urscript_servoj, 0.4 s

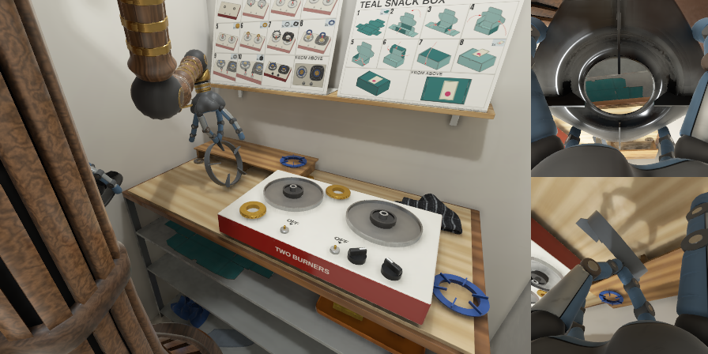R joints -42 15 34 88 -19 -105 23, 596 -158 1006, -7 -20 -98, 95 -31 0, 0, tips 0 -7 178, 129 0 171, -1 9 178, -115 0 177. L joints -5 -47 -6 126 1 -71 -72, 220 167 944, 14 -10 -98, -17 98 -13, 195, tips 0 126 167, 127 0 167, 0 -127 167, -127 0 167. Torso joints 694. Base. Camera -374 -473 1362, 88 11 -47, 12 -99 -1
servoj([-0.7282, 0.2547, 0.5918, 1.5436, -0.3368, -1.8407, 0.3949]) # right
rq_move(255) # right
set_thumb([0.000, -0.007, 0.178]) # right
set_index([0.129, 0.000, 0.171]) # right
set_middle([-0.001, 0.009, 0.178]) # right
set_ring([-0.115, 0.000, 0.177]) # right
servoj([-0.0846, -0.8117, -0.0965, 2.2077, 0.0098, -1.2420, -1.2480]) # left
rq_move(0) # left
set_thumb([0.000, 0.126, 0.167]) # left
set_index([0.127, 0.000, 0.167]) # left
set_middle([0.000, -0.127, 0.167]) # left
set_ring([-0.127, 0.000, 0.167]) # left
set_torso([0.694])
set_base([0.000, 0.000, 0.0000])

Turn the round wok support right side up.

servoj([-0.7413, 0.2807, 0.5821, 1.4698, -0.3164, -1.7837, 0.4418]) # right
set_thumb([0.000, 0.009, 0.168]) # right
set_index([0.130, 0.000, 0.171]) # right
set_middle([0.001, -0.015, 0.160]) # right
servoj([-0.0847, -0.8134, -0.0969, 2.2116, 0.0096, -1.2440, -1.2478]) # left
set_thumb([-0.006, 0.085, 0.178]) # left
set_index([0.060, -0.001, 0.180]) # left
set_middle([0.000, -0.063, 0.181]) # left
set_ring([-0.064, -0.001, 0.179]) # left
set_base([0.000, 0.000, -0.0002])
